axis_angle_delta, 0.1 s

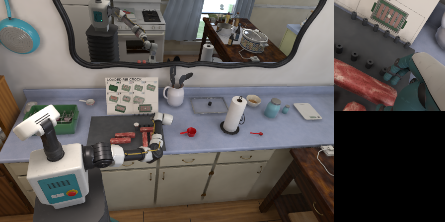R 474 -590 45, 4 21 -98, 99 -17 0, 42, tips 15 18 124, 24 75 125, 6 75 125, -10 40 66, -22 39 60. Base. Camera -693 -223 1312, 70 -26 -66, -29 -95 7

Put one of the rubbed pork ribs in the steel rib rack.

position: 0.0 0.0 -1.2; rotation: -0.85 -0.44 -0.28 0.1; gripper: 4.2; thumb: 0.0 0.0 0.0; index: 0.0 0.0 0.0; middle: 0.0 0.0 0.0; little: 0.0 0.0 0.0
base: 0.0 0.0 0.0
